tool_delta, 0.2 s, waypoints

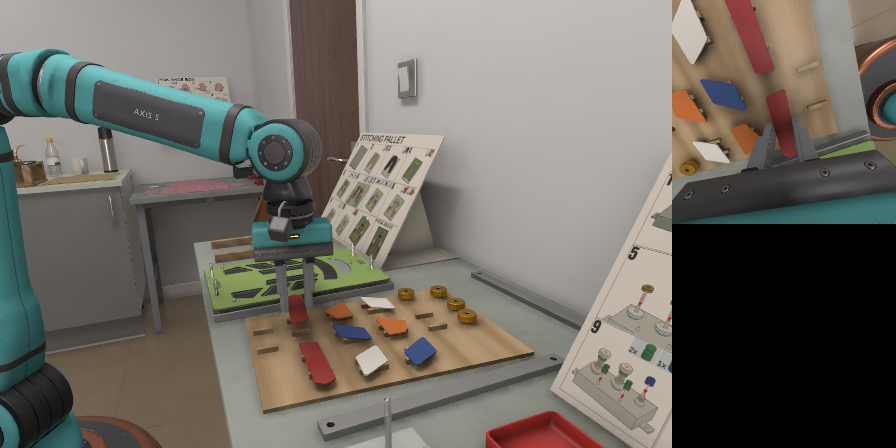R -70 264 609, 0 100 0, -99 0 -17, 25. Camera 310, -1 24 97, 100 4 0

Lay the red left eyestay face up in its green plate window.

R451502470500500539497
